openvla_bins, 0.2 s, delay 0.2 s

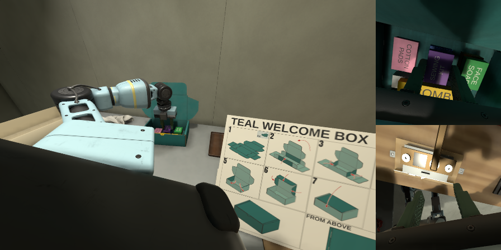R 231 270 -141, 0 86 51, 22 49 -84, 50. L -114 10 705, 1 79 61, 99 6 -10, 39. Base. Head 77 30. Camera 1213, 0 -87 -50

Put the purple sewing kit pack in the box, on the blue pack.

128 128 128 128 128 128 115 128 129 128 128 128 128 125 128 128 128 128 128
